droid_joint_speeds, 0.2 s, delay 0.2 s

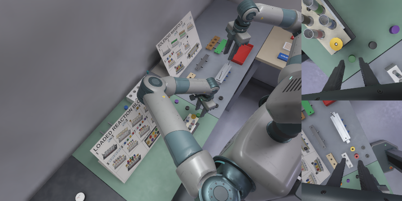R joints 87 80 -66 130 -77 106 -12, 403 -429 322, 0 0 -100, -89 46 0, 36. L joints 88 -16 -114 101 -97 67 8, 354 -199 51, 0 0 -100, 93 -36 0, 42. Torso joints 810. Base. Camera 153 405 1095, 38 -37 -85, -71 -70 -1

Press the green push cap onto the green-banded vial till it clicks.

[-0.01, 0.00, 0.00, 0.00, -0.01, -0.01, 0.00, 0.72, -0.23, 0.05, 0.00, -0.08, -0.19, 0.09, -0.04, 0.67, 0.003, 0.000, 0.000, 0.00]
